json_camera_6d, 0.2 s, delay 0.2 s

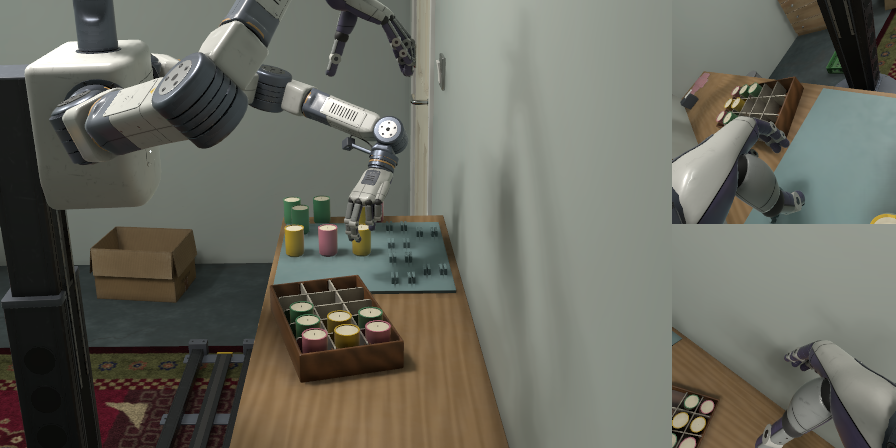R 52 -246 1354, 2 94 34, 100 -4 5, 96, tips 15 -12 123, 21 106 124, 4 106 125, -13 107 122, -28 104 102. L 61 14 1913, 2 94 34, 52 -30 80, 60, tips 15 -9 124, 24 -84 126, 7 -84 125, -10 -40 66, -22 -39 60. Base. Camera 786, -2 -94 -34
{"right": {"position": [0.052, -0.246, 1.354], "rotation": [-0.059, -0.343, 0.937, 0.998, -0.040, 0.048], "gripper": 0.096, "thumb": [0.015, -0.012, 0.123], "index": [0.021, 0.106, 0.124], "middle": [0.004, 0.106, 0.125], "ring": [-0.013, 0.107, 0.122], "little": [-0.028, 0.104, 0.102]}, "left": {"position": [0.061, 0.014, 1.913], "rotation": [-0.855, -0.155, 0.495, 0.518, -0.301, 0.801], "gripper": 0.060, "thumb": [0.015, -0.009, 0.124], "index": [0.024, -0.084, 0.126], "middle": [0.007, -0.084, 0.125], "ring": [-0.010, -0.040, 0.066], "little": [-0.022, -0.039, 0.060]}, "base": [0.000, 0.000, 0.000]}

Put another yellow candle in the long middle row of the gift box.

{"right": {"position": [0.052, -0.246, 1.354], "rotation": [-0.059, -0.342, 0.938, 0.998, -0.040, 0.048], "gripper": 0.096, "thumb": [0.015, -0.012, 0.123], "index": [0.021, 0.106, 0.124], "middle": [0.004, 0.106, 0.125], "ring": [-0.013, 0.107, 0.122], "little": [-0.028, 0.104, 0.102]}, "left": {"position": [0.059, -0.015, 2.010], "rotation": [-0.855, -0.160, 0.494, 0.518, -0.302, 0.800], "gripper": 0.060, "thumb": [0.015, -0.009, 0.124], "index": [0.024, -0.085, 0.125], "middle": [0.007, -0.084, 0.125], "ring": [-0.010, -0.040, 0.066], "little": [-0.021, -0.039, 0.060]}, "base": [0.000, 0.000, 0.000]}
